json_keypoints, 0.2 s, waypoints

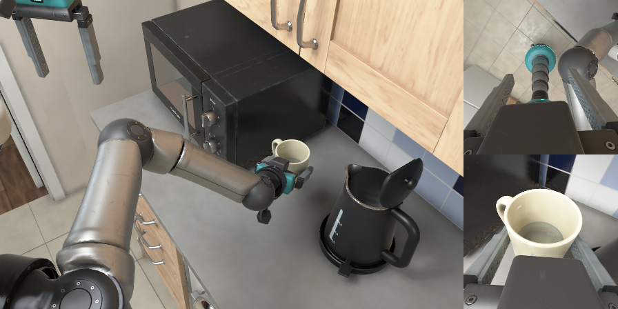R 566 -387 1076, 84 -24 -48, -28 -96 0, 78. L 338 -36 1453, 0 0 -100, 0 -100 0, 80. Camera -172 -398 1861, 68 14 -72, 20 -98 -1
{"right": {"points": [465.7, -357.7, 1134.0, 580.2, -340.2, 1076.0, 552.8, -433.8, 1075.7]}, "left": {"points": [337.8, -36.3, 1573.3, 337.7, -86.2, 1453.3, 337.8, 13.8, 1453.4]}}

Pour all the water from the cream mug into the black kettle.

{"right": {"points": [496.2, -356.3, 1164.3, 610.9, -362.3, 1108.3, 572.7, -441.2, 1107.1]}, "left": {"points": [337.4, -35.6, 1573.5, 337.4, -85.5, 1453.5, 337.4, 14.5, 1453.5]}}
